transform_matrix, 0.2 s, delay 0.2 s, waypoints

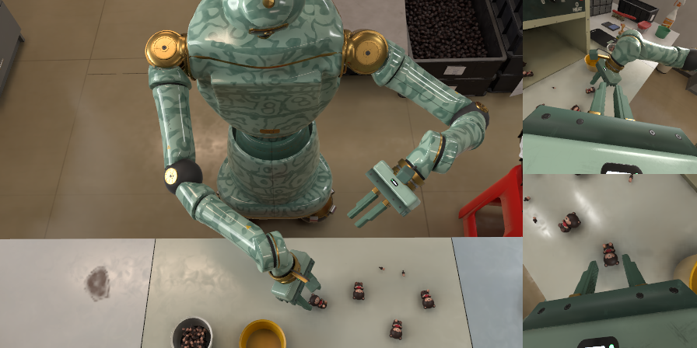R 667 103 784, 22 45 -87, 90 -43 1, 44. L 556 196 988, 49 -74 -46, -84 -54 -3, 15. Camera 959 45 1908, -49 -5 -87, -2 100 -5
right matrix: 0.367 0.904 0.219 0.667 0.786 -0.427 0.447 0.103 0.497 0.008 -0.868 0.784; gripper: 0.044
left matrix: 0.228 -0.841 0.490 0.556 -0.398 -0.540 -0.742 0.196 0.889 -0.026 -0.458 0.988; gripper: 0.015

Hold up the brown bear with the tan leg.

right matrix: 0.366 0.904 0.221 0.670 0.785 -0.428 0.448 0.109 0.499 0.010 -0.866 0.772
left matrix: 0.228 -0.842 0.489 0.557 -0.398 -0.539 -0.742 0.196 0.889 -0.026 -0.458 0.987
